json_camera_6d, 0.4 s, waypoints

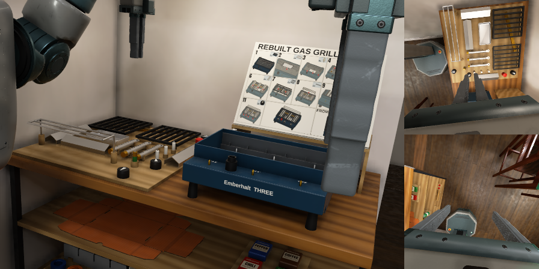R 124 16 369, -8 96 27, -29 24 -93, 128. L -200 -246 1234, -7 96 27, 36 -22 90, 16. Base. Camera 468, 8 -96 -27
{"right": {"position": [0.124, 0.016, 0.369], "rotation": [0.952, 0.154, -0.263, -0.294, 0.240, -0.925], "gripper": 0.128}, "left": {"position": [-0.200, -0.246, 1.234], "rotation": [-0.928, -0.163, 0.335, 0.365, -0.222, 0.904], "gripper": 0.016}, "base": [0.000, 0.000, 0.000]}

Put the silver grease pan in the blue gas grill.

{"right": {"position": [0.124, 0.016, 0.369], "rotation": [0.952, 0.154, -0.263, -0.295, 0.241, -0.925], "gripper": 0.128}, "left": {"position": [-0.313, -0.215, 1.348], "rotation": [-0.914, -0.181, 0.362, 0.396, -0.224, 0.890], "gripper": 0.016}, "base": [0.000, 0.000, 0.000]}
